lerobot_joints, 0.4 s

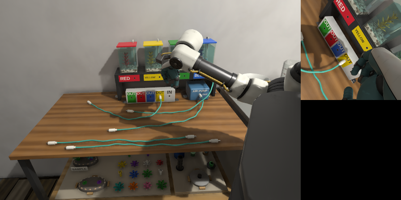R joints 7 20 108 -6 -84 32, 454 -392 147, -2 -10 -99, 85 -52 4, 13, tips 17 27 107, 17 67 108, 6 44 74, -10 41 66, -21 39 60. Torso joints 434. Base. Camera 159 251 466, 46 -75 -48, -86 -51 -4
{"j1.pos": 6.7, "j2.pos": 19.5, "j3.pos": 107.7, "j4.pos": -6.1, "j5.pos": -83.6, "j6.pos": 32.0, "grip.pos": 14, "thumb_x.pos": 17.5, "thumb_y.pos": 27.1, "thumb_z.pos": 106.5, "index_x.pos": 17.3, "index_y.pos": 66.9, "index_z.pos": 108.0, "middle_x.pos": 6.1, "middle_y.pos": 44.0, "middle_z.pos": 73.8, "ring_x.pos": -9.9, "ring_y.pos": 40.6, "ring_z.pos": 66.0, "little_x.pos": -21.1, "little_y.pos": 38.8, "little_z.pos": 59.5, "t1.pos": 434.0, "forward.pos": 0.0, "left.pos": 0.0, "turn_left.pos": 0.0}

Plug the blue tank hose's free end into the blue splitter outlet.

{"j1.pos": 8.5, "j2.pos": 12.1, "j3.pos": 105.6, "j4.pos": -14.4, "j5.pos": -80.7, "j6.pos": 43.9, "grip.pos": 14, "thumb_x.pos": 17.6, "thumb_y.pos": 27.0, "thumb_z.pos": 106.5, "index_x.pos": 16.8, "index_y.pos": 66.8, "index_z.pos": 107.9, "middle_x.pos": 6.2, "middle_y.pos": 43.8, "middle_z.pos": 73.0, "ring_x.pos": -10.0, "ring_y.pos": 40.6, "ring_z.pos": 65.5, "little_x.pos": -20.8, "little_y.pos": 38.8, "little_z.pos": 59.6, "t1.pos": 434.0, "forward.pos": 0.2, "left.pos": -0.2, "turn_left.pos": 0.0}
